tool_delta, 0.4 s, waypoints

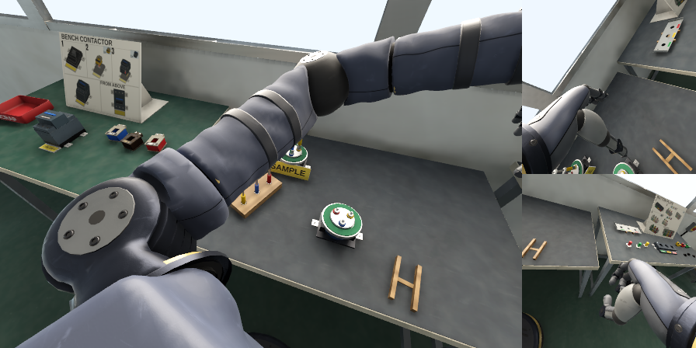R 495 365 -183, -17 97 19, 76 0 65, 11, tips 17 28 106, 18 66 108, 6 43 74, -10 40 66, -21 39 59. L 438 239 269, 0 100 0, -76 0 -65, 96, tips 15 12 123, 21 -106 124, 4 -106 125, -13 -107 122, -28 -104 102. Base. Head 50 47. Camera 606, 0 73 68, 100 0 0

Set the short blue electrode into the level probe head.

R500500500500500500499t500500500i500500500m500500500r500500499l500500500 L500500500500500500476i495500500m501561458r502566461l506560486 B500500500
